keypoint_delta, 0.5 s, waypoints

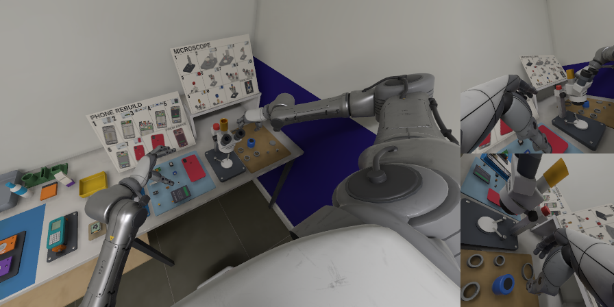R 95 595 660, -4 94 33, -98 -10 16, 56, tips 13 15 134, 26 87 136, 7 87 136, -11 43 71. L -216 522 372, 48 73 48, 9 50 -86, 104, tips 9 10 133, 25 -112 135, 7 -113 135, -11 -113 131. Base. Head -29 50. Camera 744, 0 77 64, 100 0 0

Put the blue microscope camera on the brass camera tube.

R521570503505500500496499501t500500500i500500500r500500500 L500500500 B500500500 E501500
